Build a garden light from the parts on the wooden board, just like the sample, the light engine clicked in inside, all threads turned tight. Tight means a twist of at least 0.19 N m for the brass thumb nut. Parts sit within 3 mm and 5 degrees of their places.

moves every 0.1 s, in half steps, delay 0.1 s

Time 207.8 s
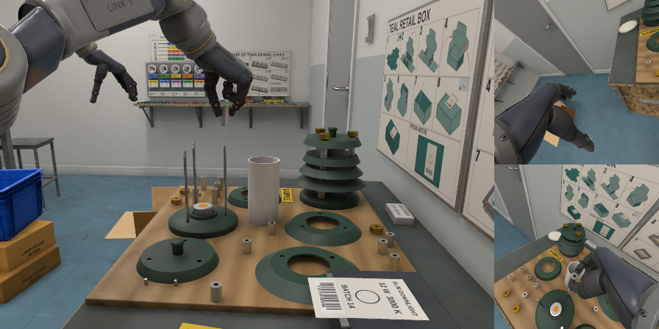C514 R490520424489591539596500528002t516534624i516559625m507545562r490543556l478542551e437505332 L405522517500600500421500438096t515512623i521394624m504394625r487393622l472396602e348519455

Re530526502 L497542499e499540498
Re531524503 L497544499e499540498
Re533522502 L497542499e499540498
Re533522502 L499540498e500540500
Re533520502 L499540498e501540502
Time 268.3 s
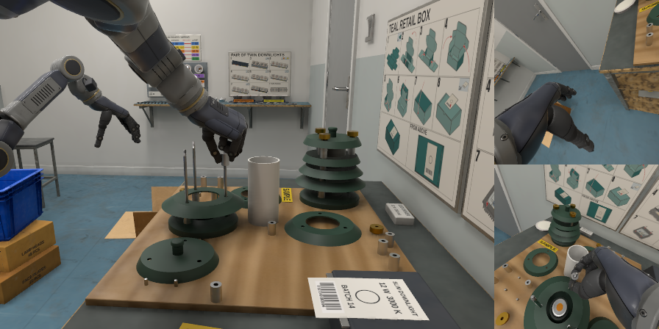C514 R489545425495591540599500511001t515535624i520558625m507545563r490543556l478542551e471479325 L405553517500600500421500438096t515512623i521394624m504394625r487393622l472396602e349550455

R498564501e496550505
R503552501t504518493i492488494
R507536496i494494497
R504518492i495492496
R502508492i499488494
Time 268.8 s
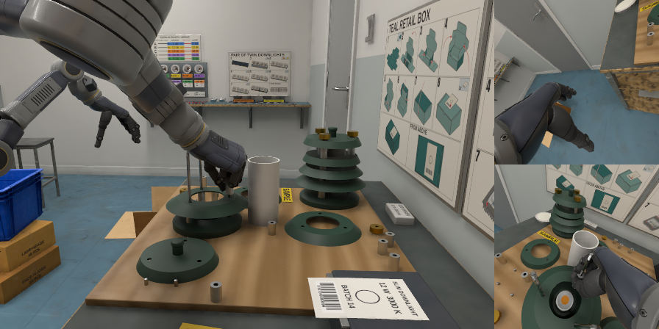C514 R489559426495591541599500511000t512544621i520550622m507545563r490543556l478542551e471491326 L405553518500600500422500438096t515512623i521394624m504394625r487393622l472396602e348550455

Rt506513495i501487494
hold
hold
hold
Rt506514495i501487494
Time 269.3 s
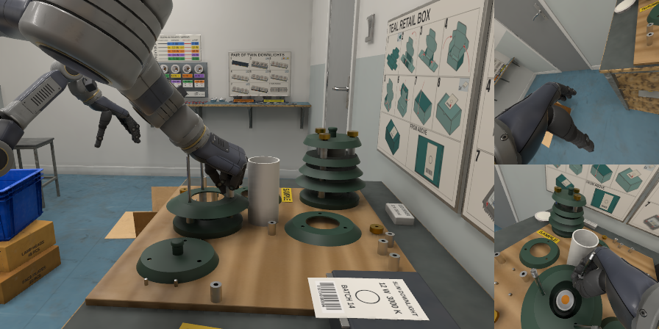C514 R489559426495591541599500511000t511544621i519550622m507545563r490543556l478542551e470491326 L405553517500600500421500438096t515512623i521394624m504394625r487393622l472396602e348550455

hold
Rt506513495
Rt506506498i500493497m500500502r500499502l500499501
Rt505492501i498507501m499499507r500498506l501498503
Rt504482503i496517503m499500508l501498507
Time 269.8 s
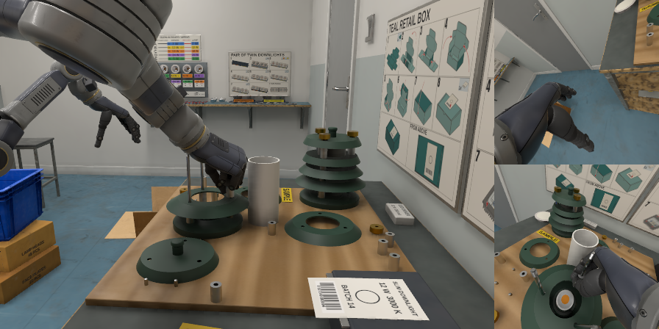C514 R489559426495591541599500511000t511544622i519550623m507545564r490542557l478541552e470491326 L405553517500600500421500438096t515512623i521394624m504394625r487393622l472396602e348550455

Rt503483503i496519503r500499508l500499504
Ri497516502m500500505
Ri498507500r500499503l500500502
Ri499500500r500500501
Ri500497500
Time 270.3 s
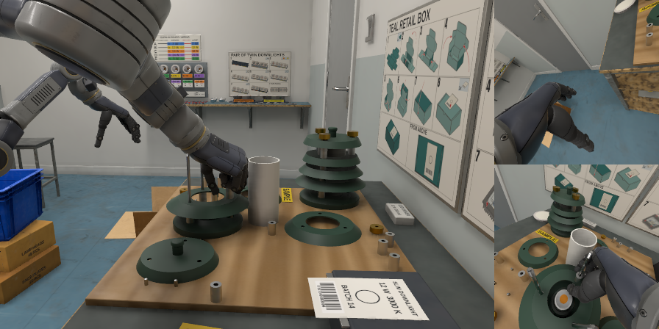C514 R490559425496591540599500511016t515526625i515571626m506544574r490540566l478540558e470491326 L405553517500600500421500438096t515512623i521394624m504394625r487393622l472396602e348550455

Rl501500501
R497496499
R497476499
R497452499l500500501e508462497
R497428499e509442496
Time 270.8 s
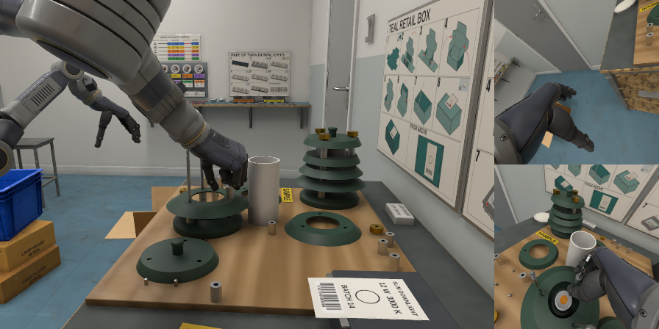C514 R490556425496591540599500511015t515526625i515569626m506544574r490540566l479539559e470490326 L405553517500600500421500438096t515512623i521394624m504394625r487393622l472396602e348550455

R497410499e508428497
R497400499e501422494 Le500502500
R505402497e493424490
R532428483500498500500e480438477
R559462470e473458470
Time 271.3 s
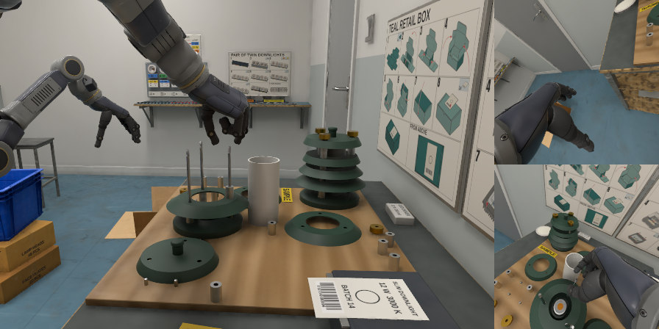C514 R491532424496591540599500511015t515526625i515569626m506544574r490540566l479539560e471471324 L405553517500600500421500438096t515512623i521394624m504394625r487393622l472396602e349550455

R578498463e477484472
R585526458502498499500e483504482
R587538457e491510489
R585538458500498500500
R583536459
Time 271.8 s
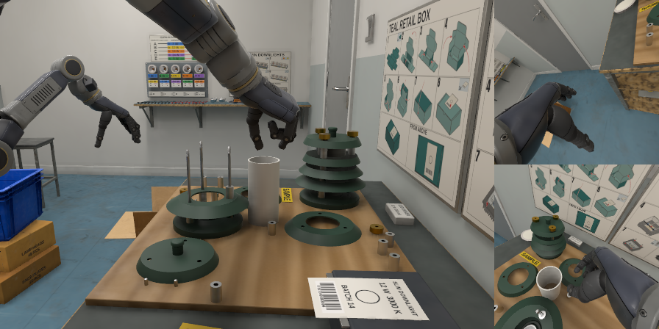C514 R514535414495591540599500513015t515526625i515569626m506544574r490540566l479539560e465467318 L405553517500600500421500438096t515512623i521394624m504394625r487393622l472396602e348550455

R583536459500498500500
R583536459e515510516
R583536459e517516518
R583536459501498497500e517536518
R583536459
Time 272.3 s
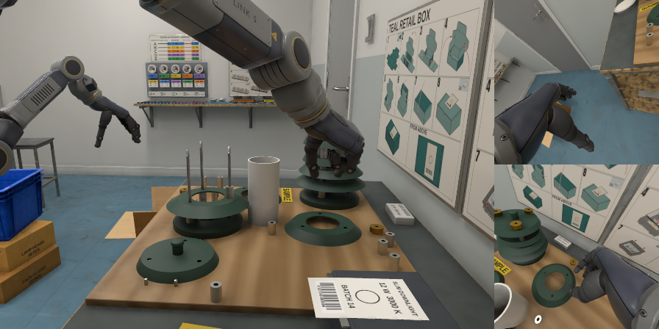C514 R538546403494591540599501514015t515526625i515569626m506544574r490540566l479539560e468470321 L405553517500600500421500438096t515512623i521394624m504394625r487393622l472396602e348550455

R582538460499498498500
R576546462
R559560470
R542570480e509568539
R519562490e508550533
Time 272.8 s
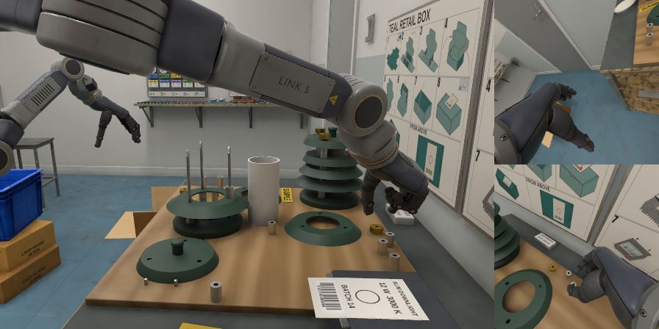C514 R558560394493591541599501516015t515526625i515569626m506544574r490540566l479539560e472490327 L405553517500600500421500438096t515512623i521394624m504394625r487393622l472396602e349550455

R502544496e500532519
R497522499e499518510
R497506499e501506504
Re502502503
hold
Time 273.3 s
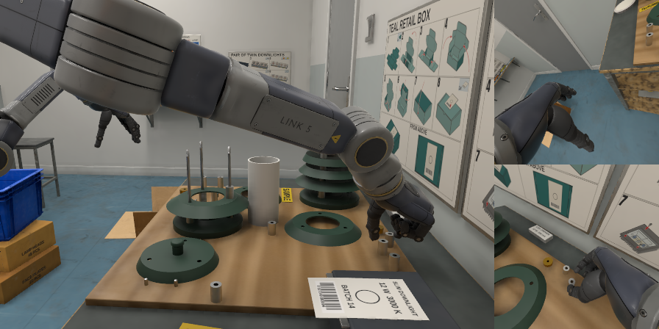C514 R560569393494591540599500516015t515526625i515569626m506544574r490540566l479539560e472498332 L405553517500600500421500438096t515512623i521394624m504394625r487393622l472396602e348550455

hold
R497510502500498500500
R494522502
R494522502
R498518501
R498510501
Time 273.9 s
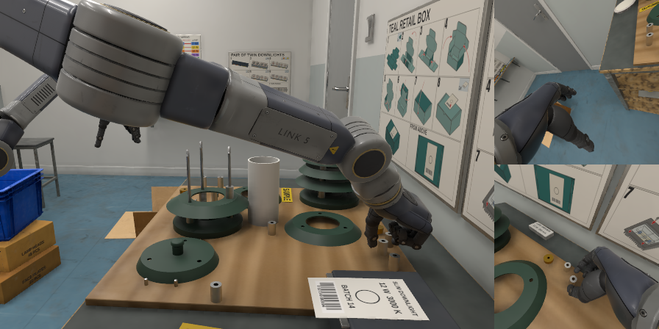C514 R560573393493591540599500517015t515526625i515569626m506544574r490540566l479539560e471501333 L405553517500600500421500438096t515512623i521394624m504394625r487393622l472396602e348550455

hold
R497498499
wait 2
Rt500505500i500493500
Rt500506500
Rt501506500i501492500
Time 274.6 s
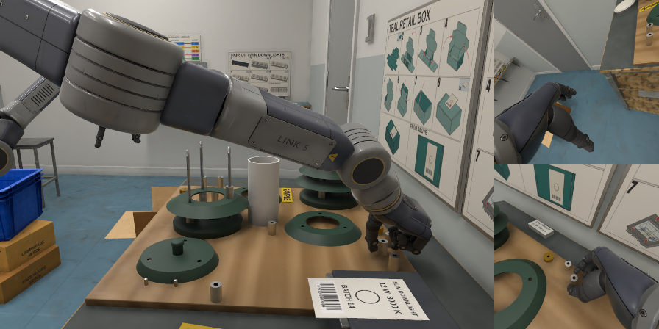C514 R560574393493591540599500517012t515528625i515566626m506544574r490540566l479539560e471502334 L405553517500600500421500438096t515512623i521394624m504394625r487393622l472396602e348550455

Rt500506500i501492500
Rt500505500i501492500
Rt500501499i501494499
Rt501506498i501493497l500500499
Rt502511497i502490496m500500497r500500497l500500498
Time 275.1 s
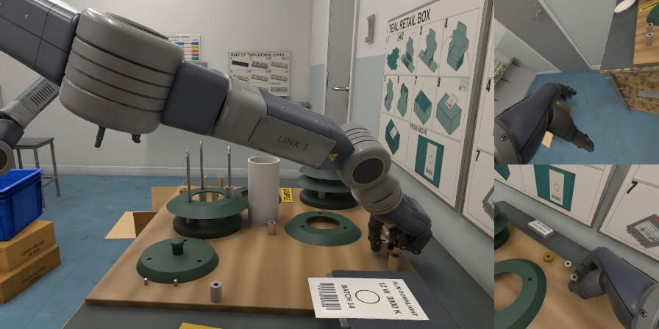C514 R560574393493591540599500517004t515531625i516558627m506544574r490540566l479539560e471502334 L405553517500600500421500438096t515512623i521394624m504394625r487393622l472396602e348550455

R498496501t502515496i502489496l501500497
R497476499m500500497r500500497
R494452502500498500500m500500497r500500497l501501498e503468483
R483430507500490500500t501512496i501488496m500500497r500500497l500500498e502454474
R466418518500480500500m500500497r500500497l500500498
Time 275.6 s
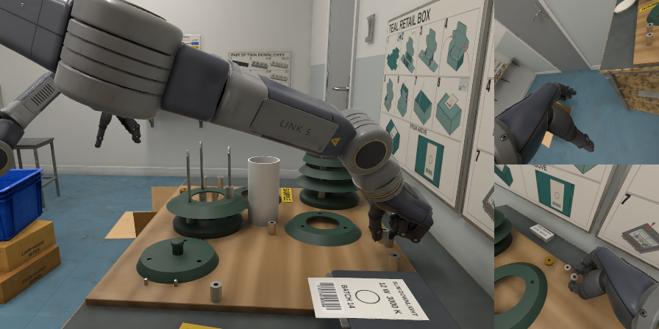C514 R559568393493591540598500518003t515533625i516558626m506544570r490540562l479540556e472499332 L405553517500600500421500438096t515512623i521394624m504394625r487393622l472396602e348550455

R446424531500468500500
R430438539500458500500t502512496m500500497r500500497l500501498
R422450545500452500500e493492486
R418454547500450500500e496490491
R418454547501448502500m500500497r500501498l500501498e502492499
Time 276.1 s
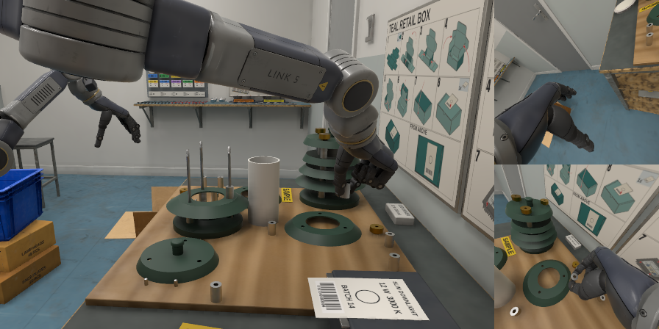C514 R542550402480592534586500551003t515533624i516558626m506544566r490540558l479541553e469491324 L405553517500600500421500438096t515512623i521394624m504394625r487393622l472396602e348550455

R417454548501448502500
R418454550502448499500
R418456550500448500500m500501499r499502499e512492514
R418456550501450502500e519484521
R417454548501450502500
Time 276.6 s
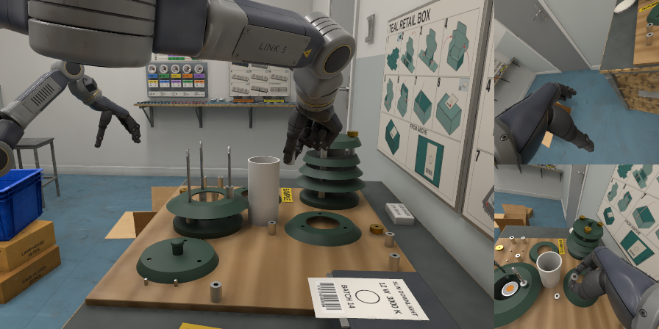C514 R519538415466592521552500586003t515533624i516558626m506545563r490542556l478542551e470489325 L405553517500600500421500438096t515512623i521394624m504394625r487393622l472396602e349550455

R417454548500450500500
R415456549500450500500e523486535
R415456549501450502500e528478542
R417456548501450502500
R415458549498448501500
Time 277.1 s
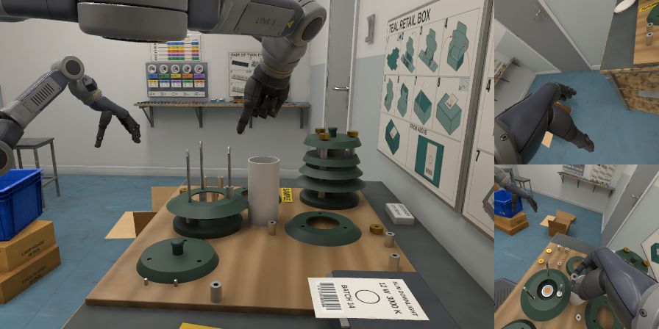C514 R496526427460592503506500600003t515533624i516558626m506545563r490543556l478542551e476484333 L405553517500600500421500438096t515512623i521394624m504394625r487393622l472396602e348550455

R417466548498450501500
R428500540500458500500e520500556
R445532529500468500500e513514544
R469544515501482502500e505522526
R489540505
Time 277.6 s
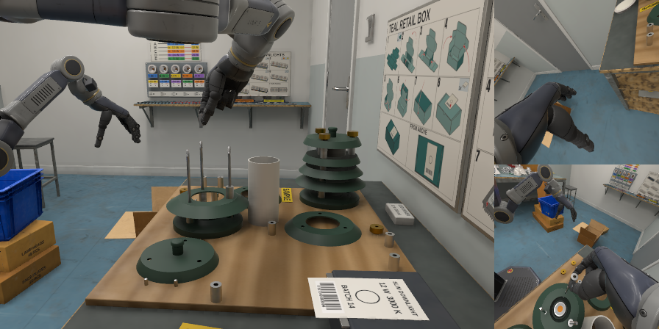C514 R477526437462591486467501595003t515533624i516558626m506545563r490543556l478542551e482483347 L405553517500600500421500438096t515512623i521394624m504394625r487393622l472396602e348550455

R497524499
R499510498
hold
hold
hold
R497504499506500501500
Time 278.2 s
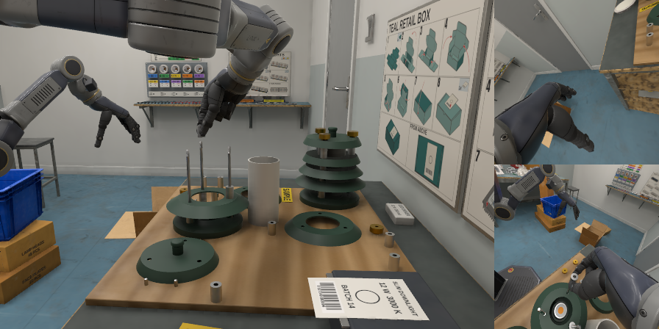C514 R477531437461591487467500594003t515533624i516558626m506545563r490543556l478542551e481487348 L405553517500600500421500438096t515512623i521394624m504394625r487393622l472396602e348550455

R496508498509500503500
R498508497
R499506498
R497508499
R497510499
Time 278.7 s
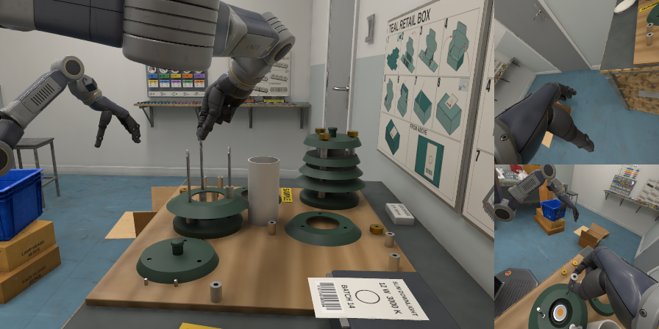C514 R477533437460591491467495594003t515533624i516558626m506545563r490543556l478542551e480490347 L405553517500600500421500438096t515512623i521394624m504394625r487393622l472396602e348550455

R497510499
R499510498
R499506498
hold
R497500499
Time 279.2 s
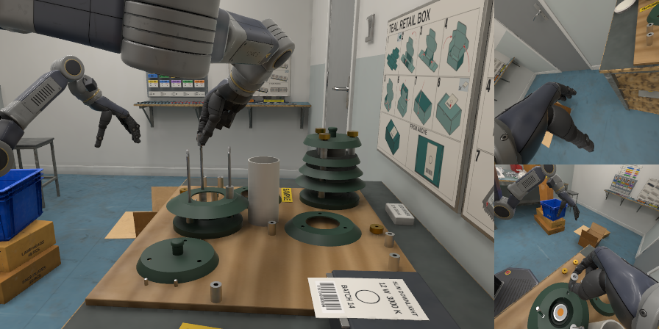C514 R477535437460591490467495594003t515533624i516558626m506545563r490543556l478542551e480491347 L405553517500600500421500438096t515512623i521394624m504394625r487393622l472396602e348550455

hold
hold
hold
R499516498t503517494i504481492
R497536499t503522492i504477490
